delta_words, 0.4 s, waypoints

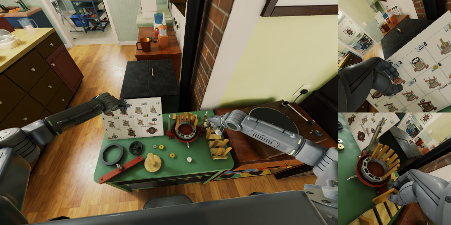R 239 609 367, 7 100 -4, -47 7 88, 5, tips 12 29 104, 20 46 106, 5 47 105, -8 34 48, -18 34 44. L -264 561 459, 5 100 2, 16 1 -99, 20, tips 12 -23 105, 20 -55 106, 5 -56 105, -8 -33 56, -18 -33 50. Base. Head -6 52. Camera 788, 0 78 62, 100 0 0

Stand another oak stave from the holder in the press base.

R left 56 up 6 away 2 tipnear 2 ccw 28 tipright 4 close 5t502512496i498493497m500494497r500500500l500500500 L open 1t500500500i500501500m500500500l500500500
